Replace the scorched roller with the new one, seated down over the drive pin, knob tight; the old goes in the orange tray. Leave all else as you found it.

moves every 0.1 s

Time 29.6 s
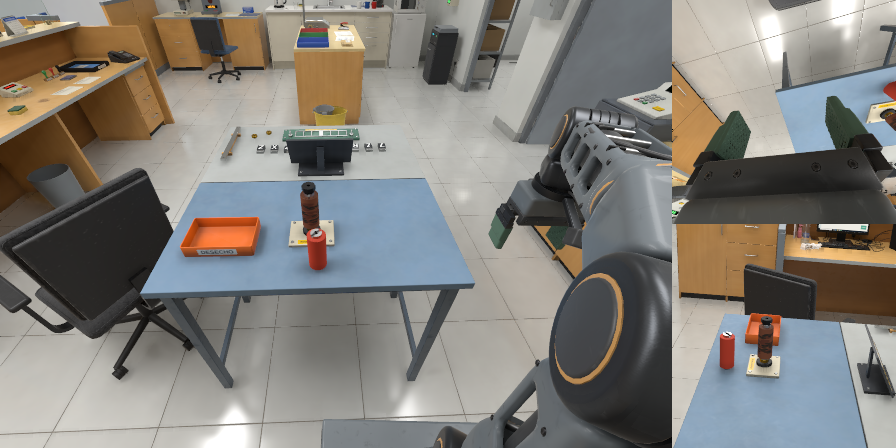C542 R584598341501600500400501502094e545542265

hold
B503500504
B511500514
B522501529
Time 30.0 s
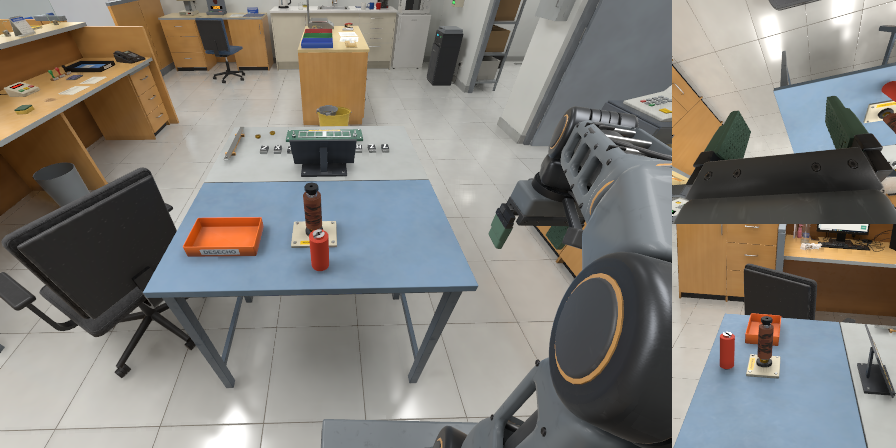C542 R584598341501600500400501502094e546542265

R499501502 B533501545
B541502556
R499500501 B549503565
B554504572
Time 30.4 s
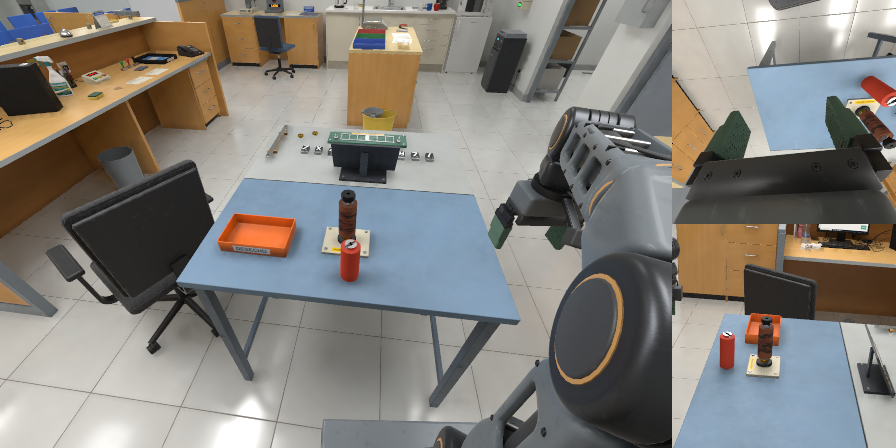C542 R584598341501600500400501502094e546542263

B558504576
B558504575
B556504572
B553504569
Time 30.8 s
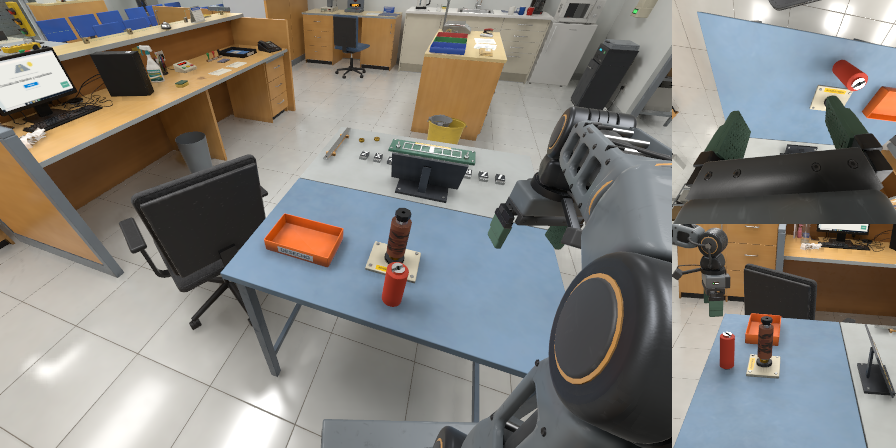C542 R584598341501600500400501502094e546542262

B547503562
B539502550
B530502537
B519501524
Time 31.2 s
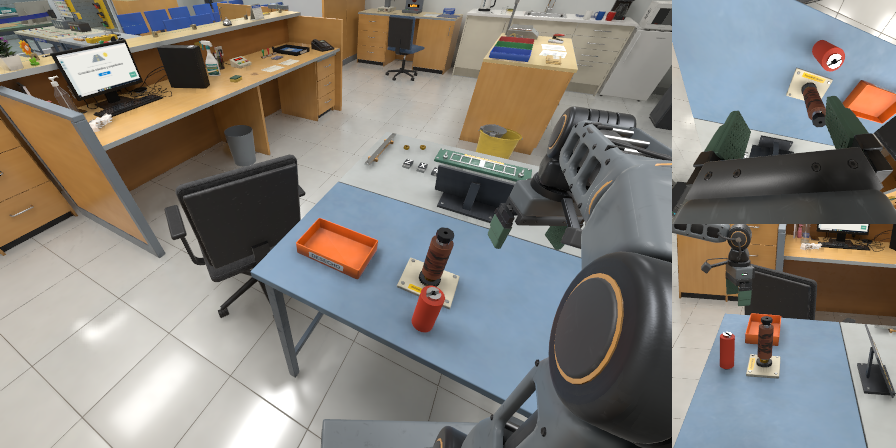C543 R584598341501600500400501502094e545542265

hold
R501499498
hold
R501500500
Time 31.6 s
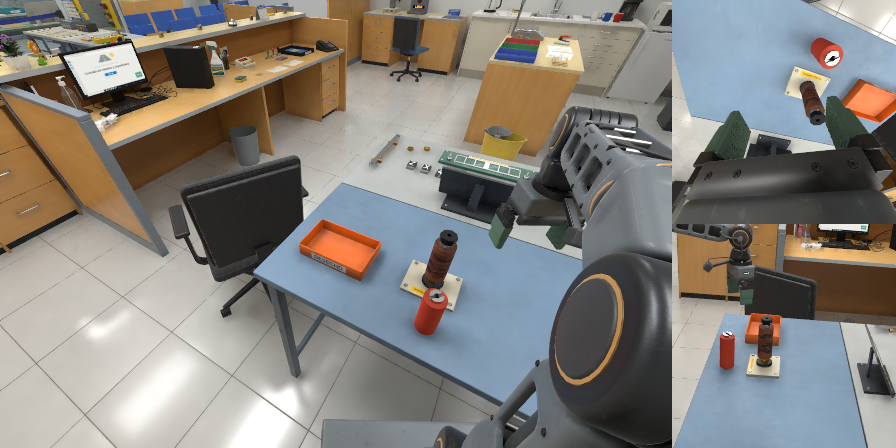C542 R584598341501600500400501502094e545542265

hold
hold
hold
R495507510500508500472 B500500500
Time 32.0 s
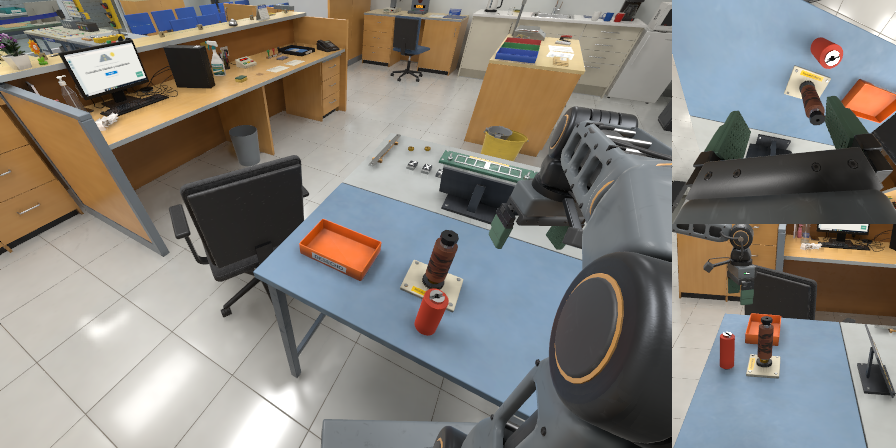C542 R584598341501600500400501503094e545542265

R491514521500516500500
R486522532500520500500
R483526539500520500500
R481529543500519500500
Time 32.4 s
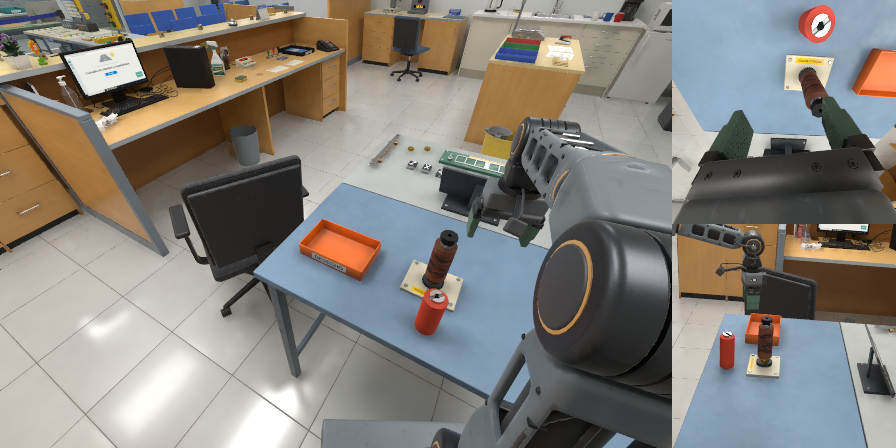C542 R579606353501600500404501527086e548544275

R480530544500520500500
R482527539501520500500
R484523534501520500500
R488518527501520501500
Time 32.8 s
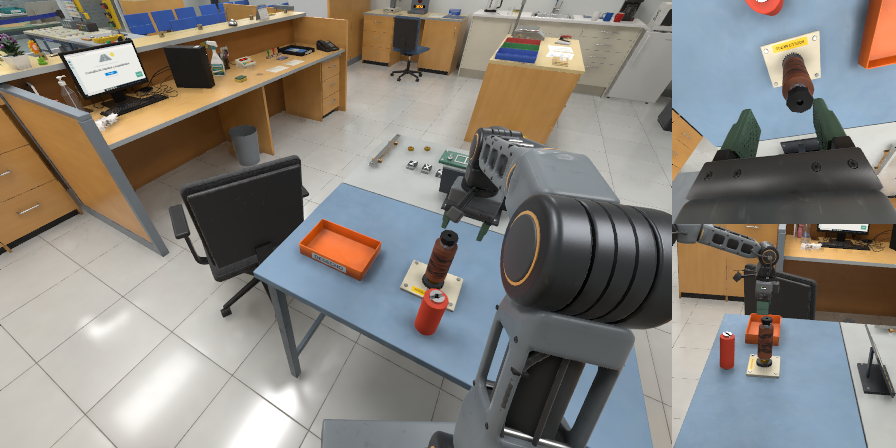C542 R570618371501600499418501557066e550549289

R491514521501520501500
R495508512501524500500
R498503504500528500500
R500499500500530500500
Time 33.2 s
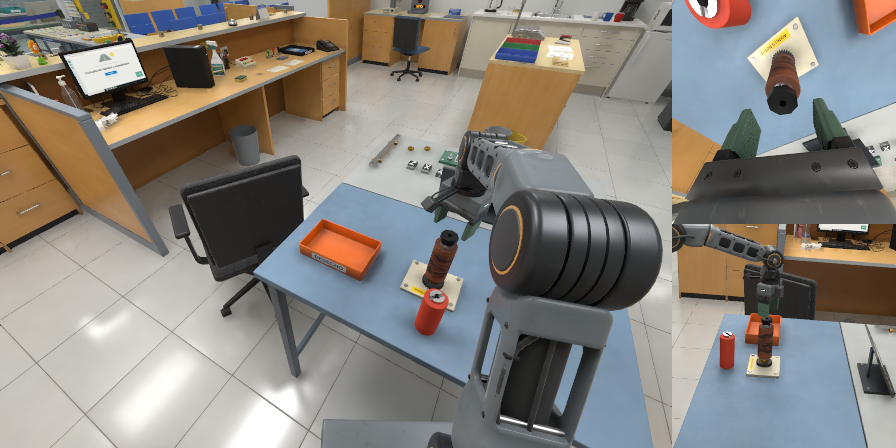C543 R568621375500600500443500582066e550551294

R501499499500528500500
R500500500500518500500
hold
R500500500500501500500
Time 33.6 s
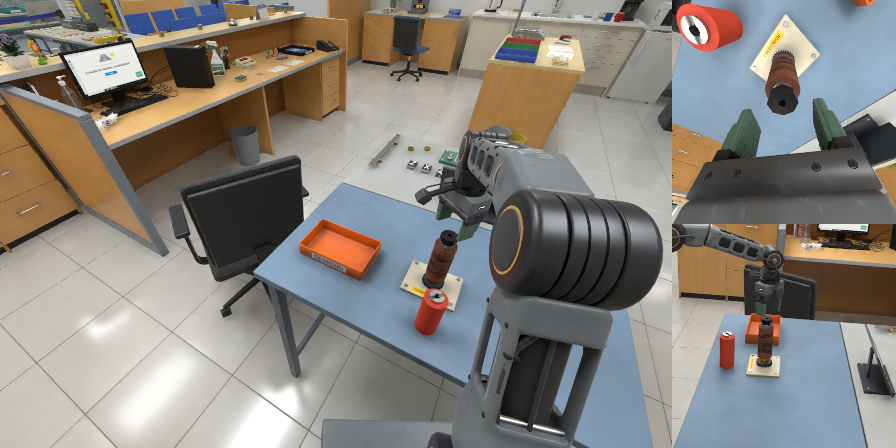C542 R568621375500600500463500593066e550551294

hold
hold
R500511499500492500496
R499522499500484500500
R499524499500481500500
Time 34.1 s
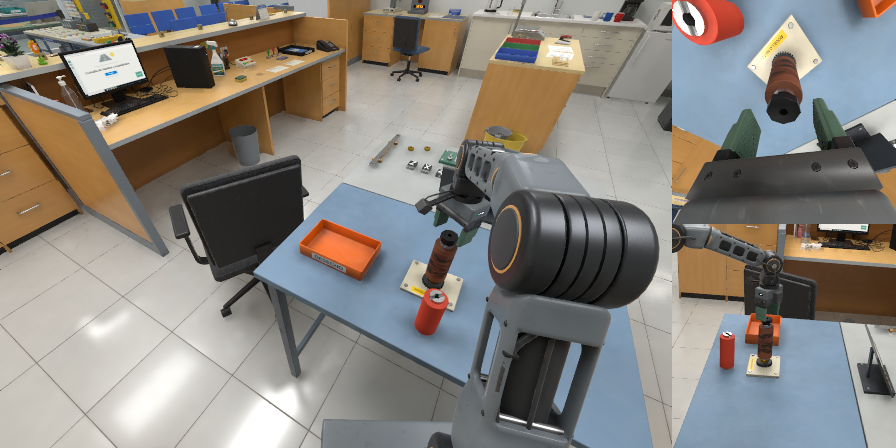C543 R568627375500600500450500586062e550552295

R499519499500482500500
R500510499501488500500
hold
hold
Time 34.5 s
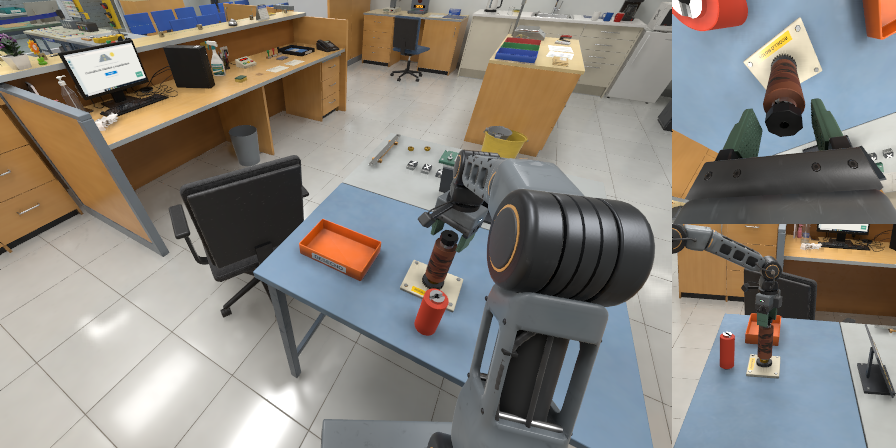C542 R568631374500600501438500578062e550552296

R500500500500500500460
R500500500499500500460
R500500500499500500460
R500500500500500500460
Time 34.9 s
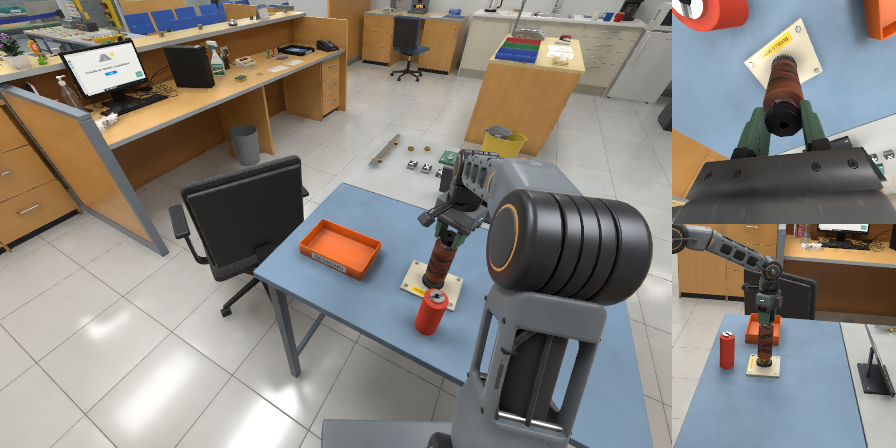C543 R568631374500600500438500578038e551552296

R500500500501500500490
R500500500500500500490
R500500500500500500490
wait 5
R500500500500495500500
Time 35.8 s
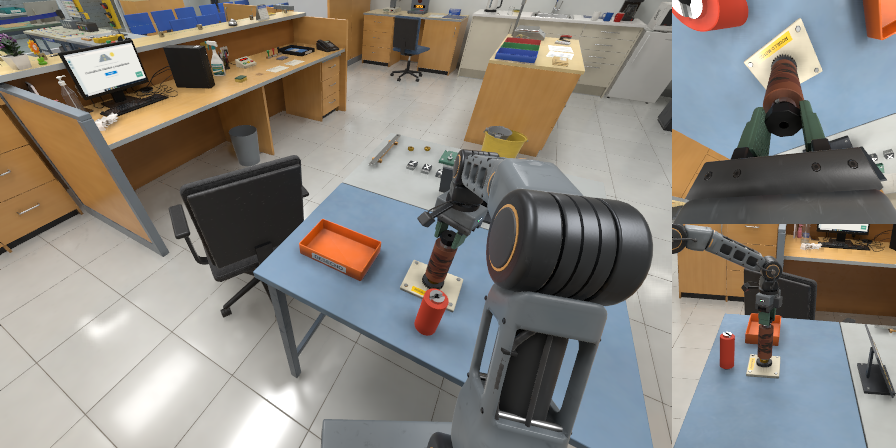C543 R568631374500600500438500578038e550552296

R500500500500487500500
R500500500500476500500
R500500500500466500500
R500500500501456500500
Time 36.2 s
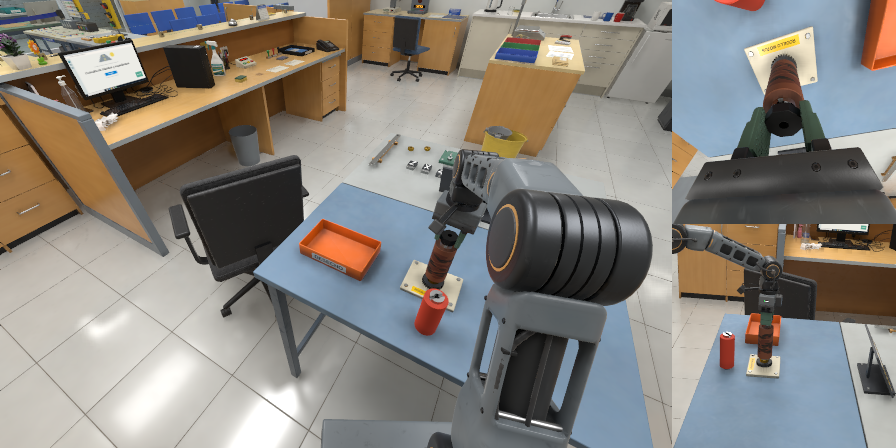C543 R568631374500600500413500550038e550552296

R500500500501448501500
R500500500500445501500
R500500500501444501500
R501500500501444501500
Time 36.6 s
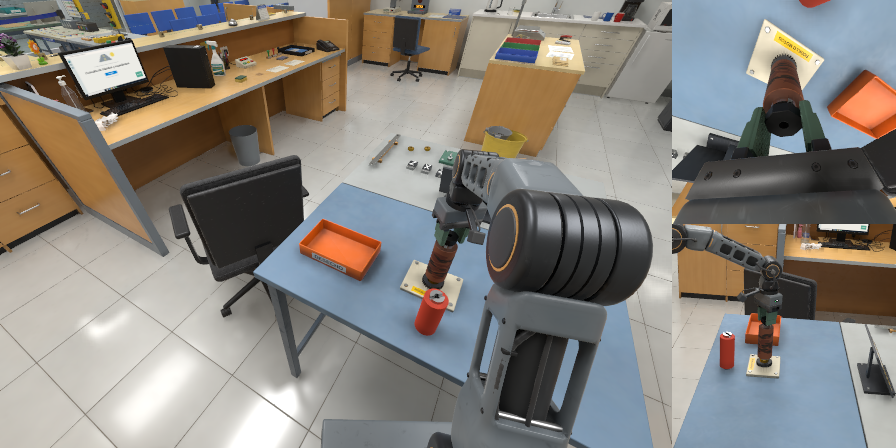C543 R568631374500600500404500474038e550552296

R501500500500444501500
R501500500500444501500
R501500500500443501500
R501500500500444501500
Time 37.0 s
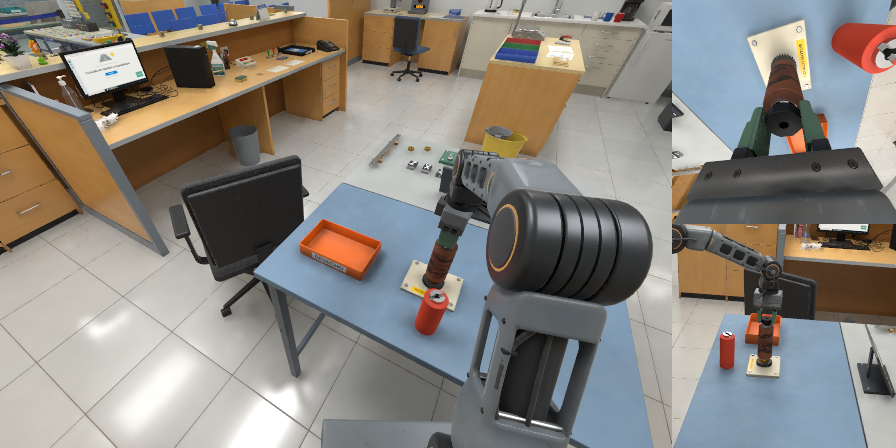C542 R568631374500600500453500412038e551552296

R501500500500445501500
R501500500500444501500
R501500500500444501500
R501500500500444501500
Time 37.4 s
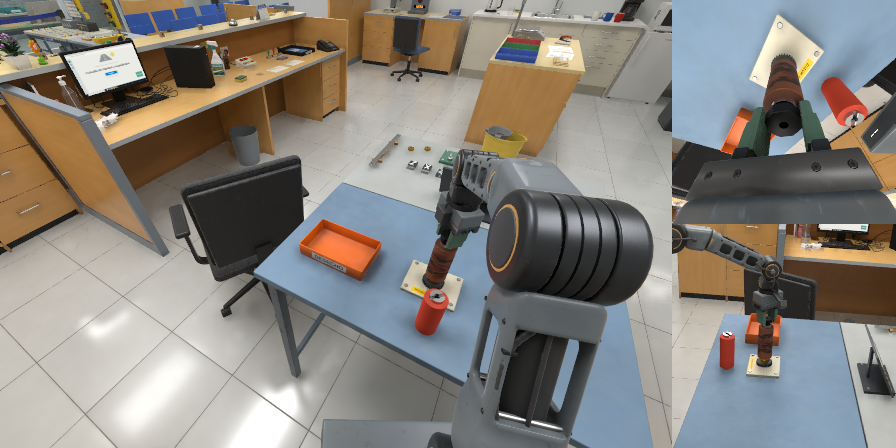C542 R568631374500600500531500405038e551552296

R501500500500444501500
R501500500500444501500
R501500500500448501511
R501500500500466501500
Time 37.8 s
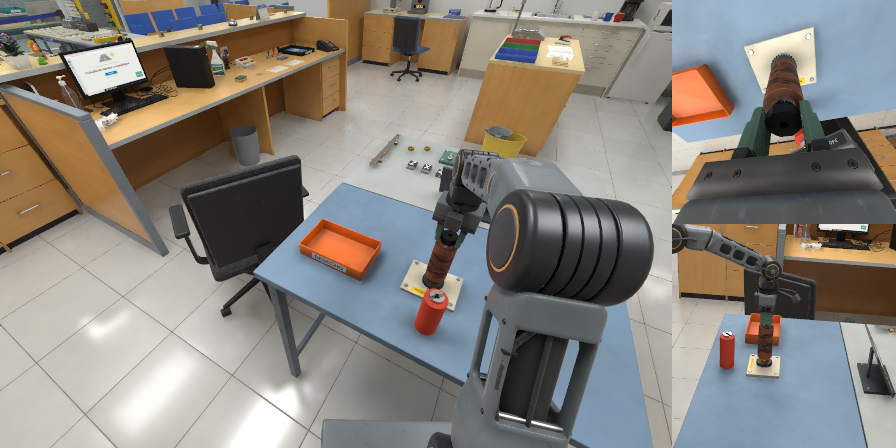C542 R568630374501600500588500452038e550552296

hold
R501500501500498501500
hold
R500500500
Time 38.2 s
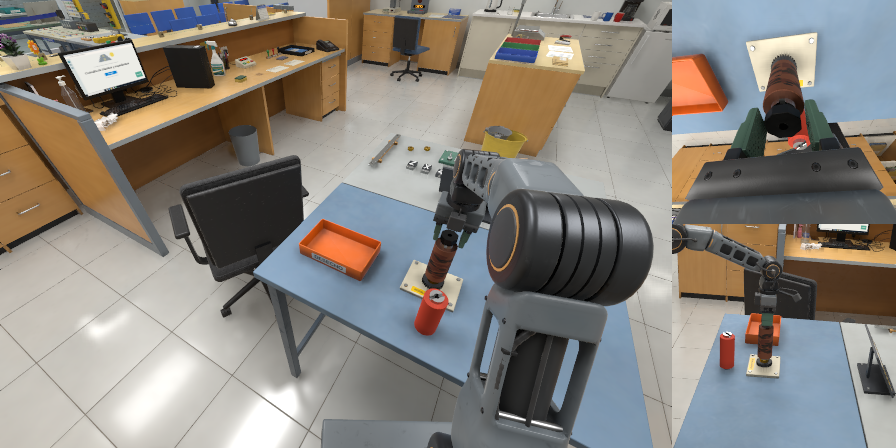C543 R568631374500600500590500457049e551552296

hold
hold
hold
R500500500500523500500
R500499500499546500500
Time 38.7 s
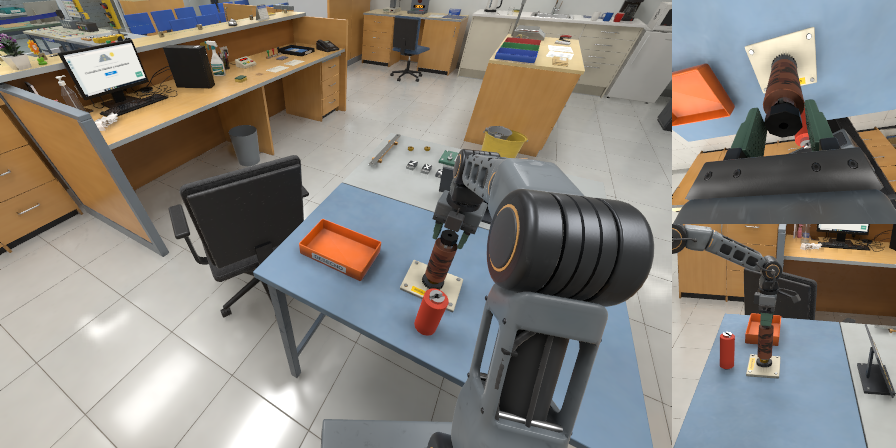C542 R568630374500600500579500438049e551552296

R500499500499557500500
R500500500500558500500
R500500500500557499500
R500499500499558500500
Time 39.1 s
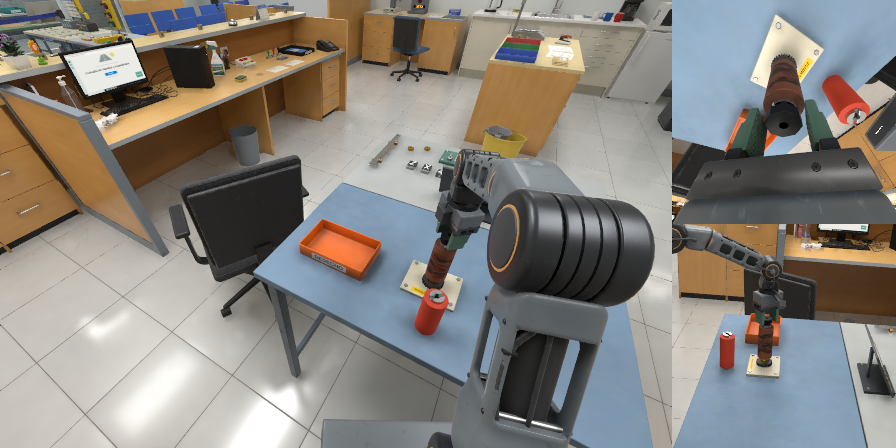C542 R568630374500600500518500402049e550552296

R500499500499558500500
R501500500500558500500
R500500500500558500500
R500500500500558500500
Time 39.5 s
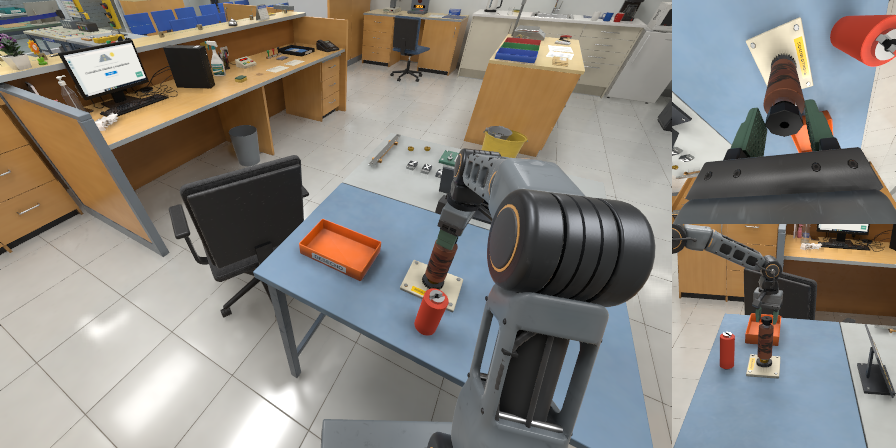C542 R568630374500600500431500428049e551552296

R500500500499557500500
R500500500499558500500
R500500500499558500500
R500500500500558500500
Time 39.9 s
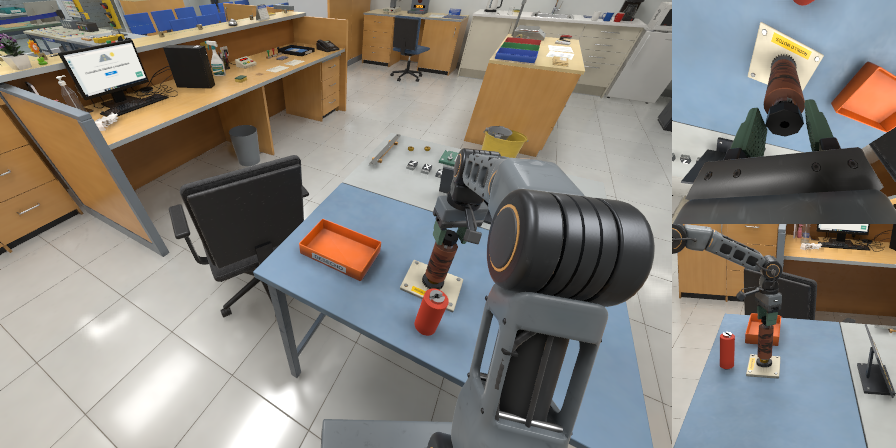C543 R568630374500600500400500503049e551552296

R500499500500558500500
R500499500500557500500
R500500500499558500500
R500501500499558500500
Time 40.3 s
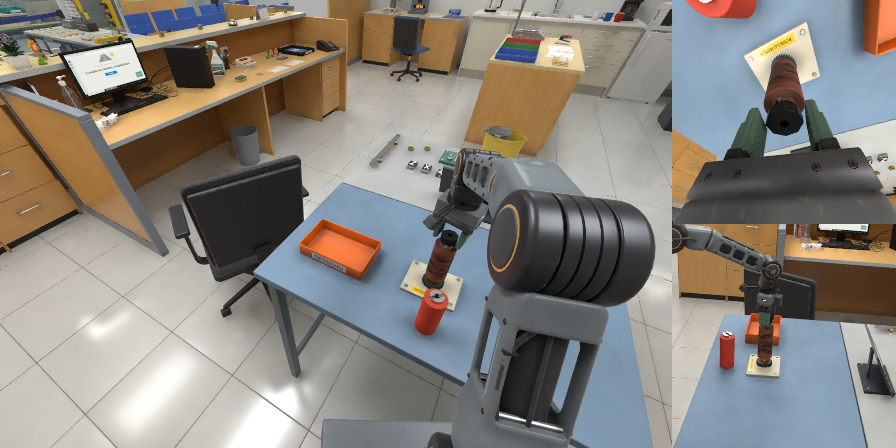C542 R568630374500600500435500576049e551552296

R500500500500558500500
R500500500500557499500
R500500500500558500500
R500500500500558500500
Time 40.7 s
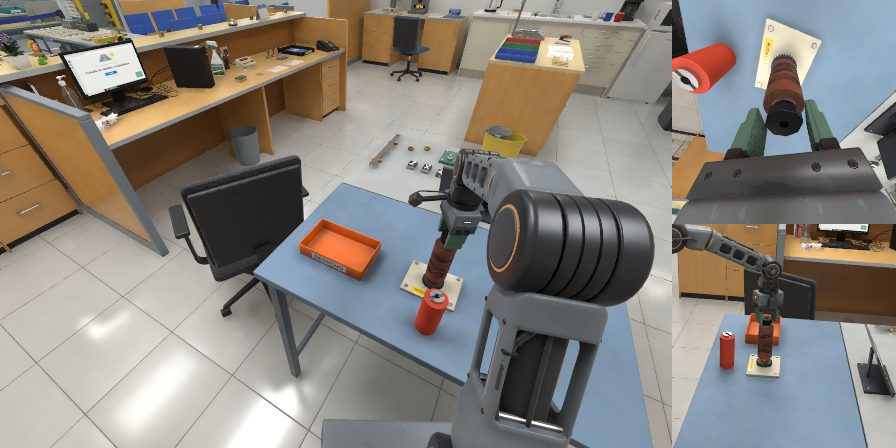C543 R568630374500600500512500599049e550552296

R500500500500559500500
R500500500499558500500
R500500500499558500500
R500500500500554500460
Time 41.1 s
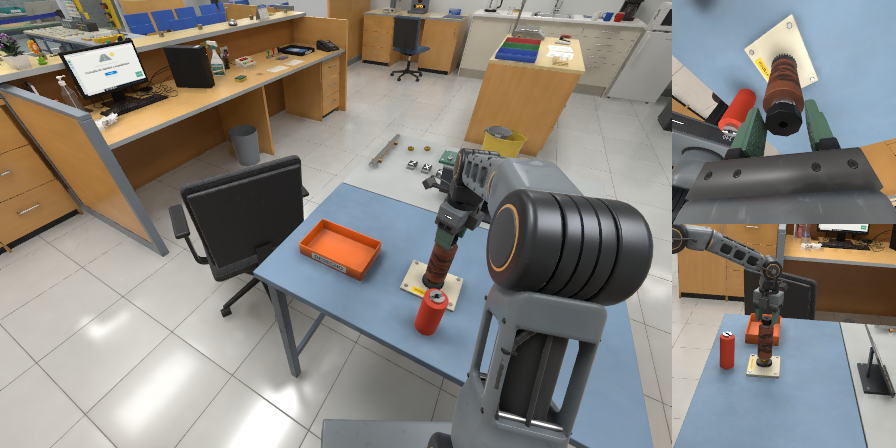C543 R568630374500600500582500557049e550552296

R500499500500539500460
R500500500500520500460
R500500500500507500500
R500500500500502500460
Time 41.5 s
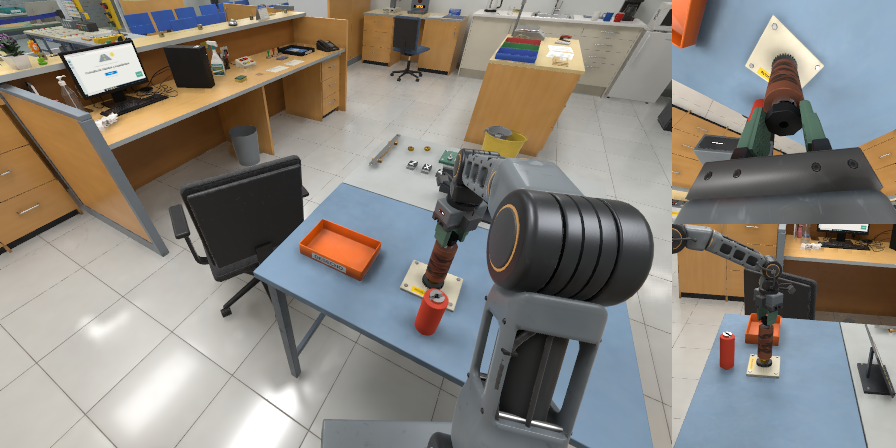C543 R568630374500600500594500533039e551552296

R501499500500500500461
hold
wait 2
R500499500500478500500
R500499500500456500500
